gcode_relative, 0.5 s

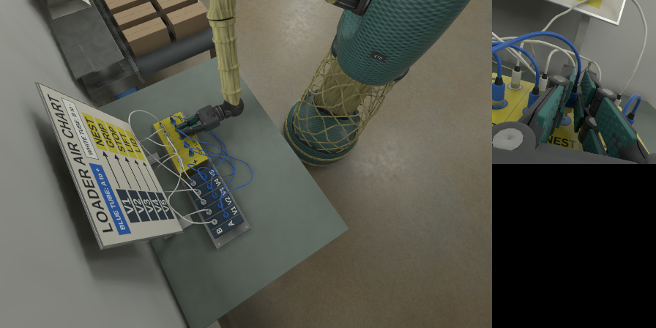R 806 -561 925, 84 -54 0, -54 -84 1, 12. Base. Camera 1116 -165 1809, -32 -12 -94, -45 89 4

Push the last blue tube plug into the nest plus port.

G91 G1 X-0.4 Y0.3 Z-18.4 A0.0 B0.0 C0.0 S0.0
